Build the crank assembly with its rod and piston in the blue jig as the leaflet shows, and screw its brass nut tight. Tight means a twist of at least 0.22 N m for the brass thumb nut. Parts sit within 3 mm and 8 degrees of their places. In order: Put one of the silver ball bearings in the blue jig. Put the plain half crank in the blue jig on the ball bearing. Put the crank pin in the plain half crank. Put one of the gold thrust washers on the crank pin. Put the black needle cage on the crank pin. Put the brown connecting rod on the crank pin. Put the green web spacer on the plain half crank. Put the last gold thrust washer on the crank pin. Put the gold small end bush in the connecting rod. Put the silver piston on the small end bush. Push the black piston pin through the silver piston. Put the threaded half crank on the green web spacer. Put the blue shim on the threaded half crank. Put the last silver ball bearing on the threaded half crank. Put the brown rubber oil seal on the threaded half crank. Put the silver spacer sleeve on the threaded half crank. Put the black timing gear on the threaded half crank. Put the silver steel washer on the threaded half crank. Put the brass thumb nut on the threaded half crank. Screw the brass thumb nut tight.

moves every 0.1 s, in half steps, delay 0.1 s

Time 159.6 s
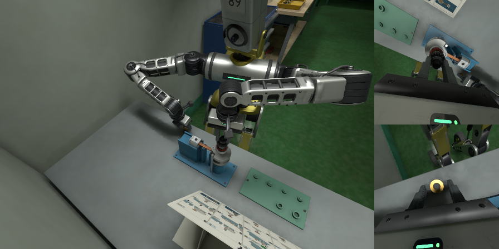C548 R488687412521594527578500437053e426617446 L525633346500600500406500533028e597573342

hold
hold
R498500499500500500460
R498500499500500500460
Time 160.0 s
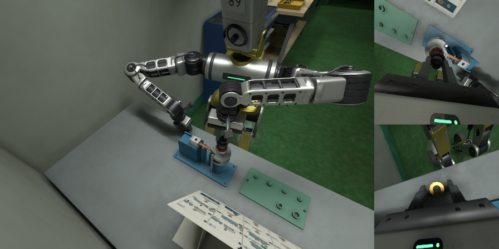C548 R489689412521594526577500437053e426618446 L525633346500600500406500533028e597573342

R500500500500500500460
R500498500500500500490
R500498500500500500490
R500500500500500500490
hold
R500500500
hold
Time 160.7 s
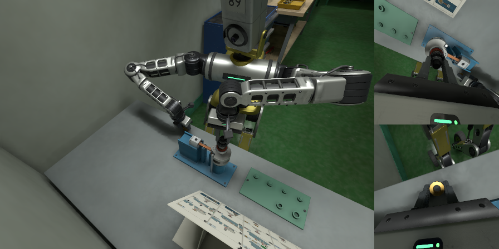C548 R488689412522594526577500437034e426618446 L525633346500600500406500533028e597573342

hold
hold
L500500500500500500514
L500500500500500500510
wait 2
